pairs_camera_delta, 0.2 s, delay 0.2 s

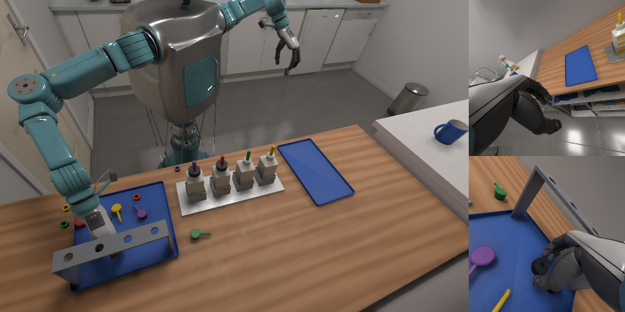R -346 247 643, -9 66 75, 57 65 -50, 44, tips 15 17 124, 24 76 125, 6 76 125. L 216 -398 958, -10 66 74, -81 -48 32, 46, tips 15 -16 124, 23 -77 125, 6 -77 126. Base. Camera 710, 10 -66 -75

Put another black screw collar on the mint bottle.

R: position x=+2 y=+13 z=+7 rotation rx=-0.1 ry=+0.0 rz=+0.0 grip=-9 thumb thumb_x=+1 thumb_y=+5 thumb_z=+0 index index_x=+0 index_y=-4 index_z=+0 middle middle_x=+0 middle_y=-5 middle_z=+0 | L: position x=+0 y=+0 z=+0 grip=-1 thumb thumb_x=+0 thumb_y=+0 thumb_z=+0 index index_x=+0 index_y=+0 index_z=+0 middle middle_x=+0 middle_y=+0 middle_z=+0 | base forward=+0 left=+0 turn_left=+0.0
